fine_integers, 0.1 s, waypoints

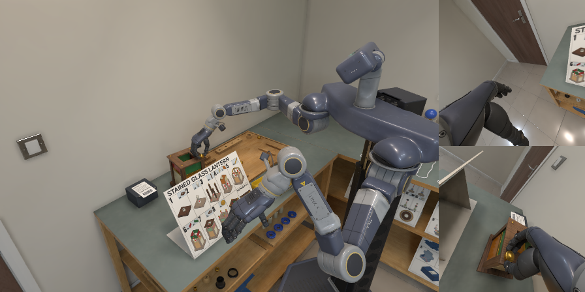R 531 -469 210, -1 0 -100, 99 15 -1, 19, tips 14 30 124, 24 63 125, 6 65 125, -10 41 62, -21 39 56. L 535 209 362, 0 0 -100, -100 0 0, 96, tips 15 12 123, 21 -106 124, 4 -106 125, -13 -107 122, -28 -104 102. Base. Camera 733 759 963, -20 -84 -49, -96 26 -4
53120,-46860,20977,-20421,-23801,56,1945,1426,2957,12401,2396,6348,12506,633,6455,12465,-1000,4060,6218,-2093,3921,5633,53469,20908,36206,22212,-22208,-40,9600,1505,1199,12308,2109,-10567,12423,401,-10621,12530,-1254,-10687,12155,-2814,-10438,10222,0,0,0

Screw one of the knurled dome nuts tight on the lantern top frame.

53122,-46831,21077,-23839,-20440,1,440,1622,3564,12300,2325,6062,12427,647,6305,12458,-1002,4062,5942,-2099,3922,5469,53449,20958,36232,22208,-22208,-12,9600,1505,1199,12308,2110,-10567,12423,401,-10621,12529,-1254,-10687,12155,-2814,-10438,10222,7,-7,-6
